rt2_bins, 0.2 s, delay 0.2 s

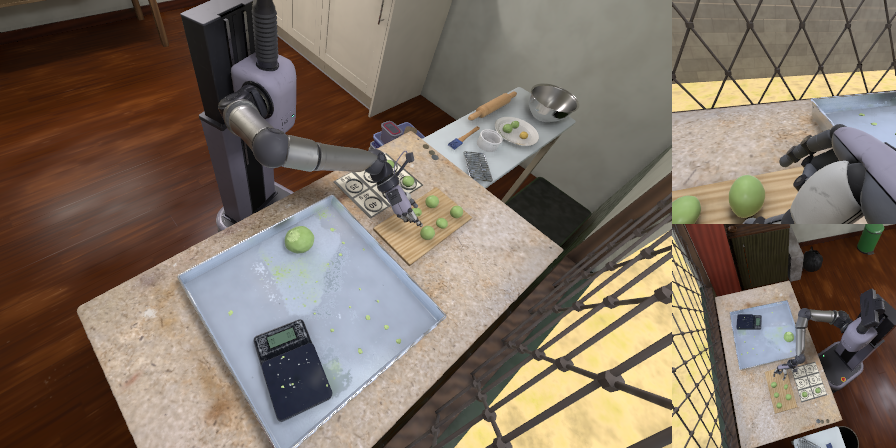R 653 -90 94, 60 42 -68, 57 -82 0, 36, tips 12 6 104, 13 73 106, 5 36 62, -8 34 56. Base. Camera 701 -772 863, -24 54 -81, 85 52 10

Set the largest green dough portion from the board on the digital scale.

0 128 128 128 128 128 128 141 128 128 128 128 128 128 128 128 128 128 128 128 128 128 128
